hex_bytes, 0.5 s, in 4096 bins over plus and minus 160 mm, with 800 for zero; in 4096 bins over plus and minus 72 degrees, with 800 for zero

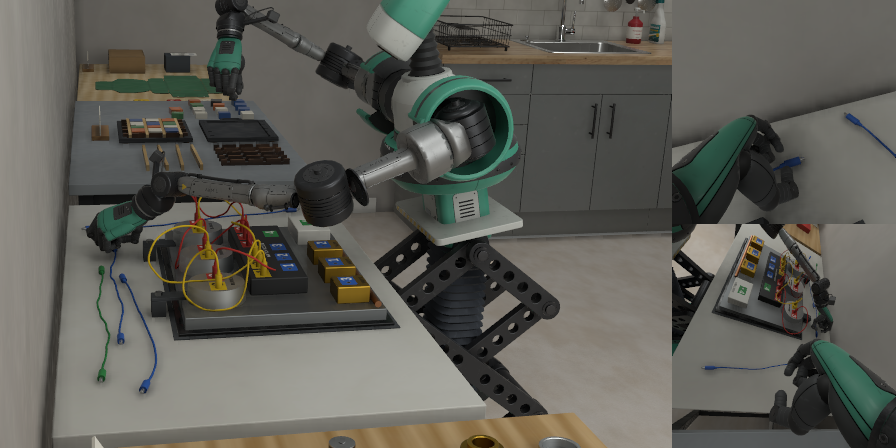R -217 414 2361, 9 98 19, -12 20 -97, 12, tips 18 28 107, 18 66 108, 6 44 75, -10 40 66, -21 39 60. L -432 663 2000, -14 85 51, 97 1 24, 12, tips 18 -28 106, 17 -66 108, 7 -43 74, -10 -41 66, -22 -39 60. Base. Camera 680, 1 29 96, 100 -4 0

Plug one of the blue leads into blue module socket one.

800800800800800800DEC8008008008008008008008008008008008008008008007F680A8837F48037F8E0C800800800800800800800800800800800800800800800800800800
